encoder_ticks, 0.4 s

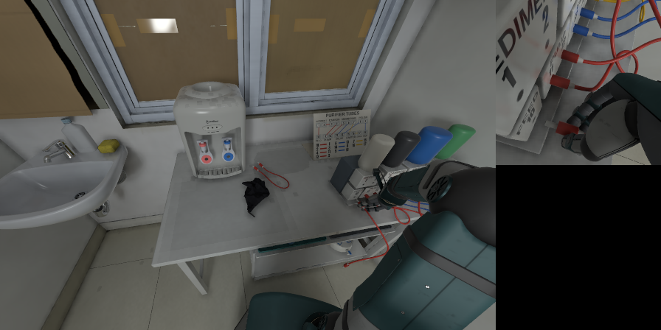R joints 28 20 113 27 58, 529 -212 791, 23 46 -86, 21 -88 -42, 7, tips 15 37 124, 21 60 125, 3 56 126. Torso joints 437. Base. Camera 22 190 1397, 73 15 -66, 20 -98 0
2371,2276,3333,2350,2710,7,15,37,124,21,60,125,3,56,126,437,0,0,2048

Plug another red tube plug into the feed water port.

2360,2305,3279,2415,2718,0,17,51,119,20,50,122,4,51,123,437,0,0,2048
